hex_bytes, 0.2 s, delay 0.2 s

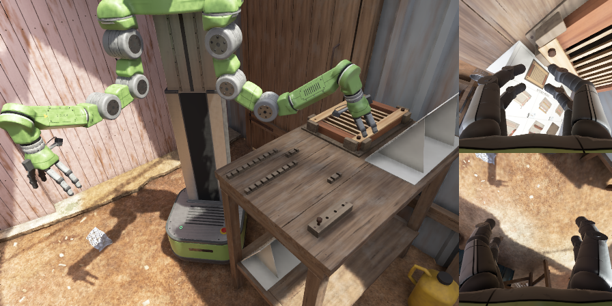R -621 600 697, 0 100 0, 96 1 -29, 126, tips 18 -74 147, 18 74 147, -18 74 147, -18 -74 147. L 484 601 926, 46 89 -2, 5 -1 100, 36, tips 20 28 148, 18 -24 147, -18 -24 146, -18 24 147. Base. Camera 722, -4 59 81, 100 7 0

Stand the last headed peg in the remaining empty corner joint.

7FA7FD8048008008000008008008008008008008008008008008008009705B17707B980C77EBD77FD7F27FF800800800800800800800800800800800800
